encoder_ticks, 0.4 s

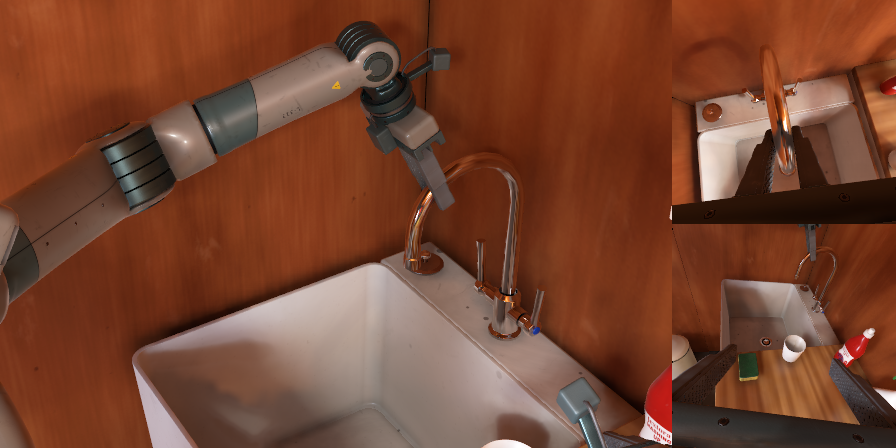R joints 49 40 -26 126 -98 80 -9, 567 -105 360, 31 74 -60, 94 -32 10, 128. L joints 76 41 -54 60 -113 82 9, 845 435 274, 41 -9 -91, -6 -100 7, 23. Torso joints 872. Camera 20 -638 1122, 43 71 -55, 85 -53 -1
2608,2505,1747,3481,937,2963,1945,128,2917,2510,1433,2728,757,2980,2155,23,872

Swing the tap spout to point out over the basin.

2608,2505,1747,3483,937,2964,1946,128,2917,2513,1434,2731,757,2982,2159,44,872
